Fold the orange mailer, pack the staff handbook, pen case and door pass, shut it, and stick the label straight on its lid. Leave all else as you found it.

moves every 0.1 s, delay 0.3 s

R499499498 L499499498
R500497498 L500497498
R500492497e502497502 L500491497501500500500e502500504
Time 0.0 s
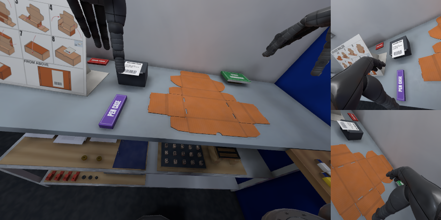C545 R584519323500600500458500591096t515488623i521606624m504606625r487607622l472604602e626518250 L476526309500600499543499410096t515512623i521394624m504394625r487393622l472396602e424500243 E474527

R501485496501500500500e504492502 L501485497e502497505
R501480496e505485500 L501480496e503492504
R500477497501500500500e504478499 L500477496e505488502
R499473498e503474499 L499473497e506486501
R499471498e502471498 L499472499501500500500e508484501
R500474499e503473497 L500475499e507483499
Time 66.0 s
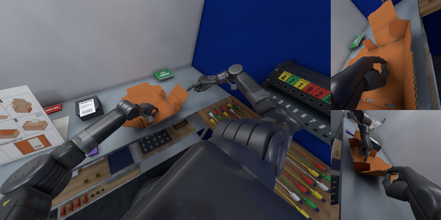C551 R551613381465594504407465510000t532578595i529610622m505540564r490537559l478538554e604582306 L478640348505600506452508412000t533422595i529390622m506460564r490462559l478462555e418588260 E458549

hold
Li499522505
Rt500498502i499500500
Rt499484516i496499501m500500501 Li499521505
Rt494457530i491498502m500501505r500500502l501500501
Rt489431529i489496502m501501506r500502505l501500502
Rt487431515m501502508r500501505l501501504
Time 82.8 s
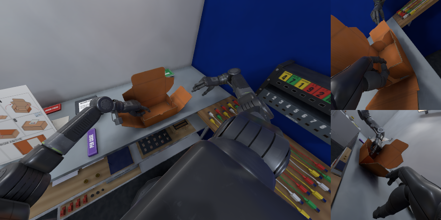C551 R555623388446584505417447481095t515490623i521603625m507597626r490540566l479539560e590590319 L462632344512599512422517440000t533422595i529390622m506460564r490462559l478462555e407586254 E458549

hold
Lr501500500
hold
Lt501502503
hold
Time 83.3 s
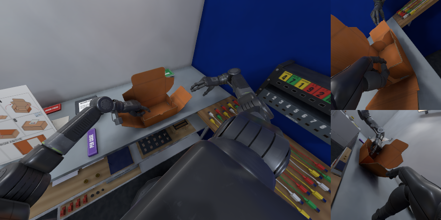C551 R555623388446584505417447481096t515488623i523606624m506606625r490540566l479539560e590590319 L462632344512599512422517440000t533422594i529390622m506460564r490462559l478462555e408586254 E458549

hold
Lr500499501
hold
hold
hold
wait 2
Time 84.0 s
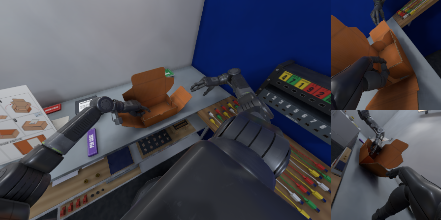C551 R555623388446584505417447481096t515488623i523606624m506607625r490540566l479539560e590590319 L462632344512599512422517440000t533422594i529390622m506460564r490462558l478462555e407586254 E458549

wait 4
Lr499500501
hold
Lt500502502
Lr500500501
hold
hold
hold
Lt501502503r501500500
hold
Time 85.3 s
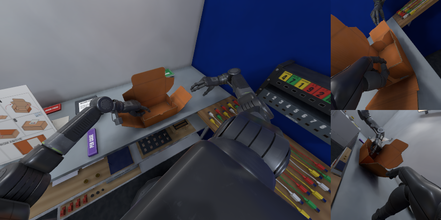C551 R555623388446584505417447481096t515488623i523606624m506607625r490540566l479539560e590590319 L462632344512599512422517440000t532422594i529390622m506460564r490462559l478462555e407586254 E458549

hold
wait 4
R489507494499500503500t500507501i500494501m500497500
R479511489499500506500t500513501i500489501m500491500
R470503485499497508500t500516501i500485501m500487500
R466489485499495509500t500513500i500488500m500487500 Lr499500500
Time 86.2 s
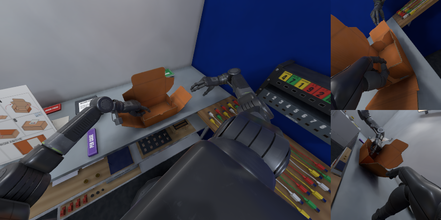C551 R555623388446584505417447481096t515488623i523606624m506606625r490540566l479539560e590591318 L462632344512599512422517440000t532422595i529390622m506460564r490463559l478462555e407586254 E458549

R465483486499493507500t500506500i500495500m500488500 Lt501503502
R467484487499492506500t500504500i501496500m500495500e494505502
R467487487499491505500t500503500i500499500m500500501e493504504
R468492487498491505500t500507500i500497500m501500500r500500499l500501499e490506504 Lr500499501
R467497486498491505500t499500500m500498500r499500500l500501500
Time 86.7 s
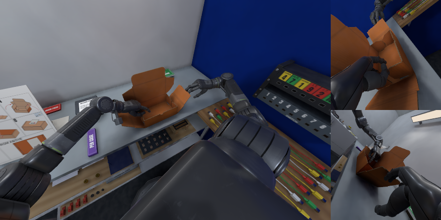C551 R539621380435576499426437476069t515506624i523589625m506589625r490540566l479539560e588598315 L462632344512599512422517440000t533422594i529390622m506460564r490463558l478462555e408586254 E458549

R468499487499492504500t500499500i500499500m500496500r499500500 Lr501499501
R468502486499495503500r500500501 Lt501502503
R469503484499498503500m500499500r501500500
R471505484499500503500
R474505486499500502500m500501500
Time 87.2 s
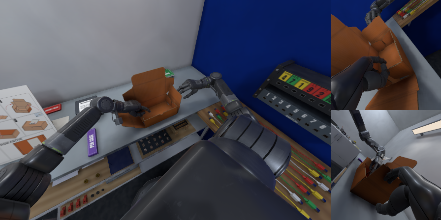C551 R523619373430570487436430467063t515508624i523586625m506586625r489540566l478540559e582603316 L462632344512599512422517440000t533422594i529390622m506460564r490462559l478462555e408586254 E458549

R483504491i501503500l501499500
hold
Ri501502500
hold
hold
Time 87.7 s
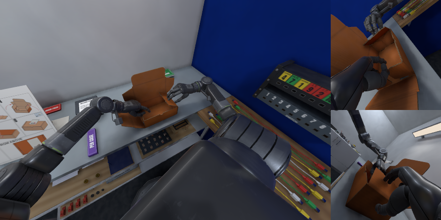C551 R511621367428568485439427468064t515507624i523586625m506587625r491540566l479539560e580609313 L463632344512599512422517440000t533422594i529390622m506460564r490462559l478462555e408586254 E458549

hold
R493503497501501495500t500506500i500495500m500495500e506496499 Lr499500500
R489505494502502490500
R490505495503502487500i500494500m500495500
R493503497504502486500t500504500i500495500m500495500 Lt501502503
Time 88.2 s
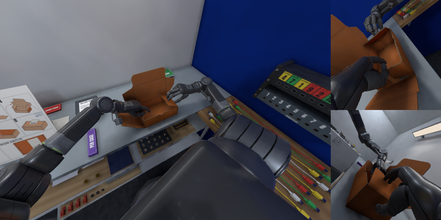C551 R511621367428568485439428468065t515508624i524588625m506587625r491540566l479539560e580608312 L463632344512599512422517440000t533422594i529390622m506460564r490462559l478462555e408586254 E458549

R494504498505502485500t500499500i500495500m500495500
R494505499506503483500i500495500m500495500
R494506499507503482500t501500500i499500500m500499500 Lr501500501
R495506500508503482500t501508500i499498500m500497499r499500499l500501499
R496507500509502483500r499500498l500501498
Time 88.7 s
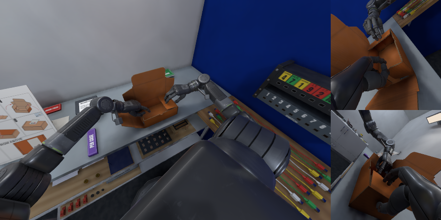C551 R508624365446584492422447466053t514512624i524580625m506579625r491540566l479539560e586602313 L462632344512599512422517440000t533422594i529390622m506460564r489462559l478462555e408586254 E458549

R497507500509502485500 Lt501503504
R498507499508502487500t500507500i500496500m500496500r500501498
R499507499508501489500m500496500l500500499e507487503 Lt501504504
R499507499509500491500t500505499i500496500m500496500
R500507499509500493500t501506499i500496500m500496500
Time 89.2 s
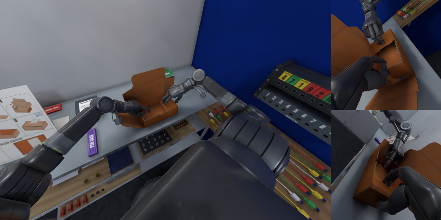C551 R508627366473596507409477465046t515517624i523578625m506577624r490540564l479540558e590595316 L463632344512599512422517440000t533421594i529390622m506460564r490463559l478462555e408586254 E458549

R500506499509500495500m500496500 L498507498497500500500r500499500
R501506499509499496500t501505500i500497500m500496500 Lt500504504
R501505499508499496500t501506500i500497500m500496500 L498507498
R501504499507499497500t501507499i500496499r500500499 L498507498498500500500
R501503500505499498500t501508498i500495499m500495499l501500499
